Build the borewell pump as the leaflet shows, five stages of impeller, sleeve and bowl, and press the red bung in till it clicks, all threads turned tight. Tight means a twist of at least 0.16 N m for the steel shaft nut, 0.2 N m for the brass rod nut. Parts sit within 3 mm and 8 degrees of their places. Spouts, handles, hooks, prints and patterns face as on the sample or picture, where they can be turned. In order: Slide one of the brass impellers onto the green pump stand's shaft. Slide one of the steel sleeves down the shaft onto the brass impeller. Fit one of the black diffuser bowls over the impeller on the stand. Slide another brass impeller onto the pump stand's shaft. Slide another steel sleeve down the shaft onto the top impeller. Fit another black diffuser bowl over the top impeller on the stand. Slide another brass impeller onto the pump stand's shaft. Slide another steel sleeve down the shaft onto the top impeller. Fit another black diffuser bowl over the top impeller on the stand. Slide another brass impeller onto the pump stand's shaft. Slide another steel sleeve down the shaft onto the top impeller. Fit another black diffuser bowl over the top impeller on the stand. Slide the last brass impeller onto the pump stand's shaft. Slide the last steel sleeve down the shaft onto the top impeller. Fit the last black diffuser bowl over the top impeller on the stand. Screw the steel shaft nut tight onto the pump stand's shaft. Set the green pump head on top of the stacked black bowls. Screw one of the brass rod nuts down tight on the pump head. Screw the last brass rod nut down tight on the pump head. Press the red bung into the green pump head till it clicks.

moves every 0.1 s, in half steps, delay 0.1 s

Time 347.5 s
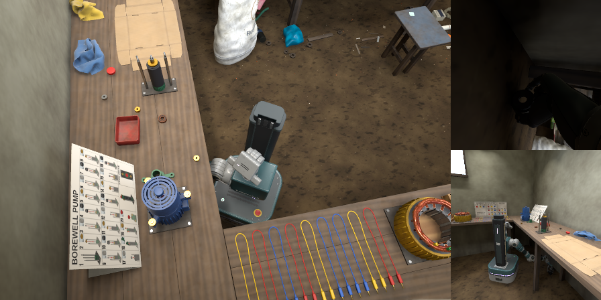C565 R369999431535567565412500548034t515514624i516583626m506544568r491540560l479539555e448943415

R507470500m500500497r500501497l500501498
R513460502499498498500
R519454500497496499500t502524496i501476496m500500497l500501498
R526454501496492498500m500501498r499501499
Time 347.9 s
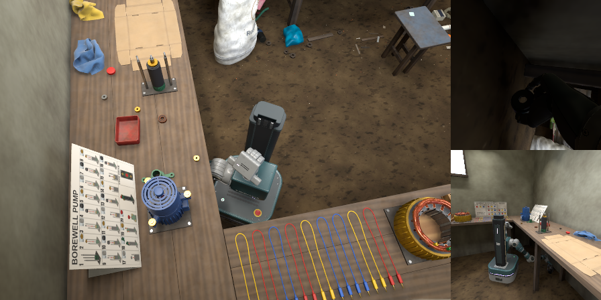C565 R371996431534567565411500546034t515514624i516583626m506544565r491541558l479540552e451944421

R534456498493486497500
R543460498491480496500
R549466496488478496500m500501499r500501499l500501499
R551470495487476494500e549502562
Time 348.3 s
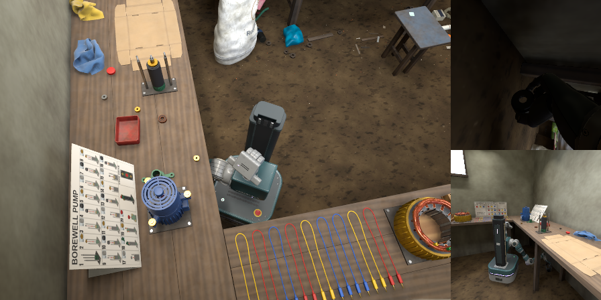C565 R379989430527571565406505534034t515514624i515583625m506545563r490541557l479541551e460946434

R552472494488474491500
R552472494488472491500
R552474494488472491500
R552474494489472490500
